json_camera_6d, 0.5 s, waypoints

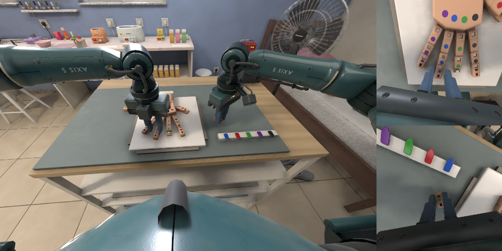R 118 -26 481, 0 70 72, -76 46 -46, 16. L -109 8 434, 0 70 72, 99 8 -9, 23. Base. Head -4 45. Camera 376, 0 -70 -71
{"right": {"position": [0.118, -0.026, 0.481], "rotation": [0.653, 0.544, -0.527, -0.758, 0.464, -0.459], "gripper": 0.016}, "left": {"position": [-0.109, 0.008, 0.434], "rotation": [0.122, -0.712, 0.691, 0.993, 0.085, -0.087], "gripper": 0.023}, "base": [0.000, 0.000, 0.000], "head": [-0.077, 0.793]}

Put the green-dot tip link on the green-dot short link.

{"right": {"position": [0.082, -0.039, 0.450], "rotation": [-0.067, 0.711, -0.700, -0.998, -0.052, 0.042], "gripper": 0.000}, "left": {"position": [-0.171, -0.052, 0.463], "rotation": [0.722, -0.495, 0.483, 0.692, 0.519, -0.502], "gripper": 0.033}, "base": [0.000, 0.000, 0.000], "head": [-0.075, 0.792]}
